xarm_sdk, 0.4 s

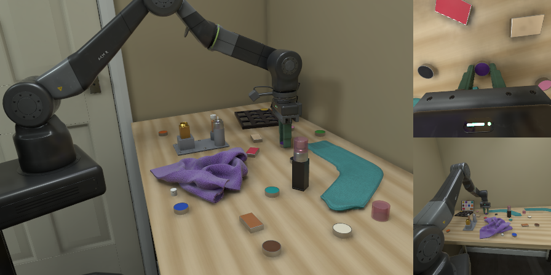R 646 -337 17, 0 0 -100, 52 86 0, 31. Base. Camera -64 -1005 391, 52 79 -34, 82 -57 -8
arm.set_servo_cartesian([646.0, -336.7, 17.1, -179.8, -0.1, 148.8])
arm.set_gripper_position(240)
base.move(0.0, 0.0, 0.0)

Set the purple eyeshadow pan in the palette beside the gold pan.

arm.set_servo_cartesian([648.7, -332.8, 32.7, -179.8, -0.2, 148.8])
arm.set_gripper_position(207)
base.move(0.1, 0.2, 0.0)
